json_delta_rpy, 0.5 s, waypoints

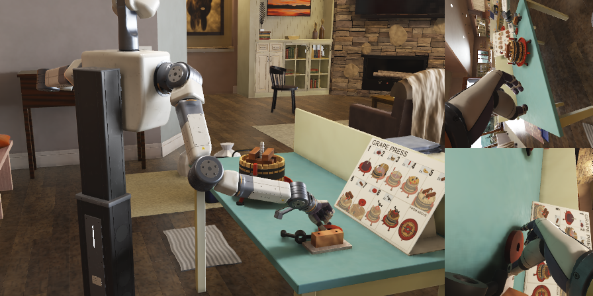R 298 -687 12, 22 -60 -77, 94 34 0, 70, tips 16 -10 124, 15 106 124, 6 44 74, -10 40 66, -22 40 59. L 474 244 281, 60 -18 -78, 26 96 -2, 32, tips 15 -23 125, 23 -70 125, 7 -71 126, -10 -40 66, -22 -39 60. Base. Camera -1220 -1177 714, 82 51 -25, 53 -85 0

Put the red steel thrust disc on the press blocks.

{"right": {"position": {"x": -0.6, "y": -0.3, "z": 0.1}, "rotation": {"roll": 0.0, "pitch": 0.0, "yaw": -0.5}, "grip": 0.55, "thumb": {"thumb_x": -0.8, "thumb_y": 12.4, "thumb_z": 0.9}, "index": {"index_x": 0.1, "index_y": -12.2, "index_z": 2.1}, "middle": {"middle_x": -0.4, "middle_y": -0.2, "middle_z": -0.2}, "ring": {"ring_x": 0.0, "ring_y": 0.0, "ring_z": -0.7}, "little": {"little_x": 0.2, "little_y": 0.0, "little_z": 0.1}}, "left": {"position": {"x": 0.2, "y": -0.9, "z": -0.1}, "thumb": {"thumb_x": -0.7, "thumb_y": 0.1, "thumb_z": 0.0}, "index": {"index_x": 0.1, "index_y": 0.2, "index_z": 0.0}, "middle": {"middle_x": 0.0, "middle_y": 0.7, "middle_z": 0.0}, "ring": {"ring_x": -0.1, "ring_y": 0.0, "ring_z": -0.3}, "little": {"little_x": 0.2, "little_y": 0.0, "little_z": 0.0}}}
